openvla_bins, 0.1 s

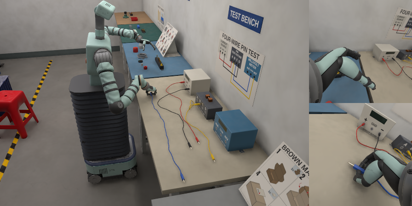R -24 -59 1789, -7 65 76, 99 -6 14, 1, tips 15 27 89, 16 46 90, 6 36 59. L -46 -459 2003, 27 91 -31, -94 18 -28, 81, tips 13 10 103, 18 -89 104, 3 -90 105. Base. Camera 1709, -1 -85 -52

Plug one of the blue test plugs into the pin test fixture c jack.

131 125 120 130 134 135 2 128 127 129 128 130 129 128 128 128 128 128 128 128 128 128 255 128 128 128 128 128 128 128 128 128 128 128 128
